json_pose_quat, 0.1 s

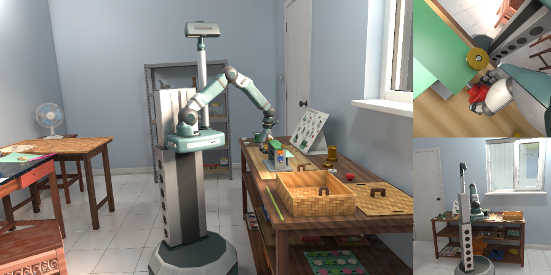R 162 510 75, 24 42 -88, -36 -80 -48, 45, tips 15 16 124, 25 73 125, 6 80 125. Base. Camera 1586 -709 543, -86 46 -20, 48 87 -5
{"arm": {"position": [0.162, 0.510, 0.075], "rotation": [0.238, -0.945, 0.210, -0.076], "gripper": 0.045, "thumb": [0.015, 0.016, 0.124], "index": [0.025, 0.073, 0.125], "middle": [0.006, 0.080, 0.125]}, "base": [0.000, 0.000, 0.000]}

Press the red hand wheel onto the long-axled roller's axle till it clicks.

{"arm": {"position": [0.158, 0.512, 0.073], "gripper": 0.030, "thumb": [0.017, 0.053, 0.112], "index": [0.022, 0.059, 0.122], "middle": [0.006, 0.056, 0.118]}}
